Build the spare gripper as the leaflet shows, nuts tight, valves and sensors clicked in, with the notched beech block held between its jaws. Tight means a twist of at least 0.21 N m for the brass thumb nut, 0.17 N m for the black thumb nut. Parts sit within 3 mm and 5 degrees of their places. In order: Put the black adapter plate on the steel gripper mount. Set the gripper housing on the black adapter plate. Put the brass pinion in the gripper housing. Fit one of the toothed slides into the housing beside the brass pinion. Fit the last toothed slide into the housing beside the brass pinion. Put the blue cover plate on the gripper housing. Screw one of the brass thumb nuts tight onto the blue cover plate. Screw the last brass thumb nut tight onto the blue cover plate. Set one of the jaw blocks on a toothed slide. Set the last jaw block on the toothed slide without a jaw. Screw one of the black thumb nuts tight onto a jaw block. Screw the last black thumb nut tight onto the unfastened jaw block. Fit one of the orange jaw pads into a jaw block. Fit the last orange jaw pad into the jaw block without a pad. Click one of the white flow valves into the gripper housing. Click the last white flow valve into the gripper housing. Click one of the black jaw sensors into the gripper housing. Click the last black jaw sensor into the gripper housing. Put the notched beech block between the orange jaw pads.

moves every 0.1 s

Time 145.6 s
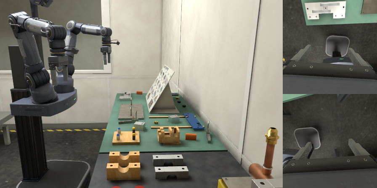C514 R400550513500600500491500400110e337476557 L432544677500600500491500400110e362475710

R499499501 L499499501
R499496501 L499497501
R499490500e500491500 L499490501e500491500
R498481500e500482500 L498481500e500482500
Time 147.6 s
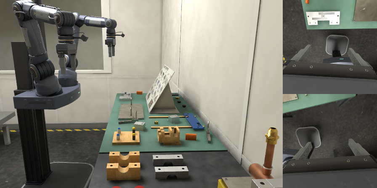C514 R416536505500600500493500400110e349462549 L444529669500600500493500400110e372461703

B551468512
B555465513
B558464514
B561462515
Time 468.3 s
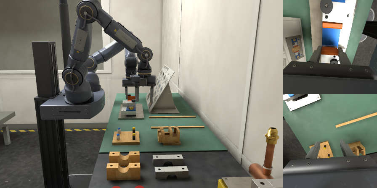C514 R501575516500600500598500482059e440468508 L481592597500600500400500498047e473497666

L499504500
L499505500
L499504500
L499504501
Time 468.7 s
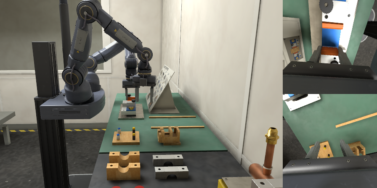C514 R501575516500600500598500482059e440468508 L481594597500600500400500498047e473498665

L499504501
L499503501
hold
L499499500
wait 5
L499500501500499500514
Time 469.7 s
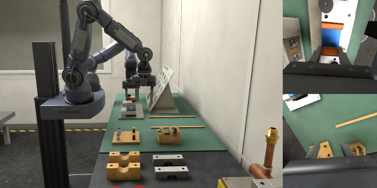C514 R501575516500600500598500482059e440468508 L481595597500600500400500498047e474498665

L499500501500499500512
hold
hold
hold
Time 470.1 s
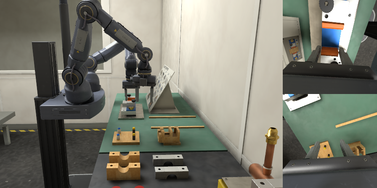C514 R501575516500600500598500482059e440468508 L481595598500600500400500497059e474498665

hold
hold
hold
R490504495500507500481 L499487500
R481509488500514500500 L500474502
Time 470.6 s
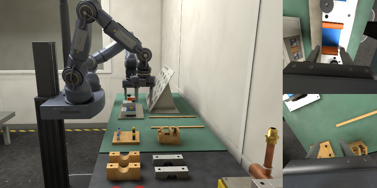C514 R499576515500600500597500476059e439467508 L481592597500600500400500497059e473498665

R469514479500523500500 L501465509500499499500
R461518473500529500500 L503466520500498500500
R456521471500533500500 L507473539500496500500e468485533
R457521471500533500500 L510483554500495500500e462489540
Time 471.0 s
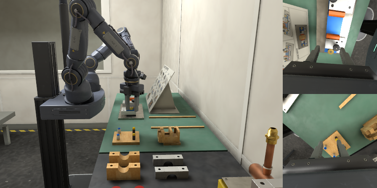C514 R484584504500600501579500439040e433466506 L483580608500600500400500493059e463490674

R462519474499530500500 L512489564500494500500e457490540
R468515479499524500500 L513490565500493500500e456491534
R476511485500517500500 L513490566500493500500e457491528
R483507489500512500500 L513491566501493500500e460493522
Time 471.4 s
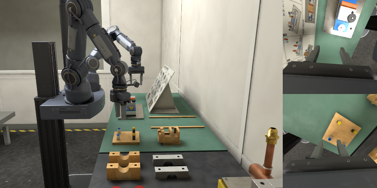C514 R472590496500600500556500417040e430466505 L489576635500600500401500484059e445486688

R491503494500507500500 L513491564501494500500e464494517
R497501498 L512491560500494500500e470497513
L510492554500494500500e476498510
L508495543501495500500e485500507
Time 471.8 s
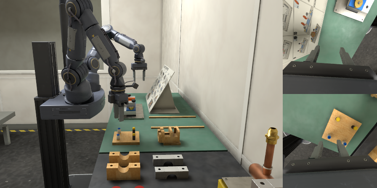C514 R471591495500600500553500415040e430466504 L494573658500600499403500476059e432484694

L506500531
L503505517
L501505507500499500500
L500502502
